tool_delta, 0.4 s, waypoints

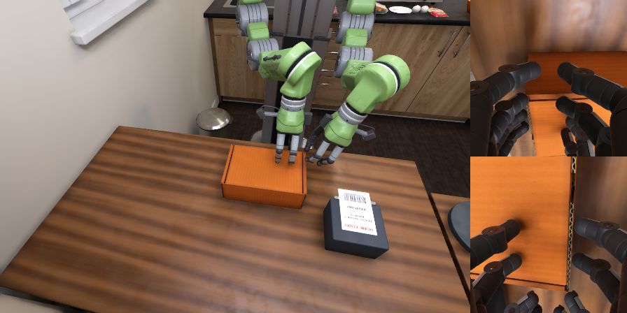R 126 507 439, -3 98 -19, 18 20 96, 47, tips 18 -32 146, 18 31 146, -18 31 146, -18 -35 146. L 209 501 419, -32 95 0, -18 -7 -98, 14, tips 18 15 147, 18 -15 147, -18 -28 151, -18 15 147. Base. Camera 597, -3 76 65, 100 4 0

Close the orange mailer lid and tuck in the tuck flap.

R500503507497500500509t500496501i500506501m500505501r500498501 L504500486500501500499t500500500i500500500m500512496r500500500 B500500500
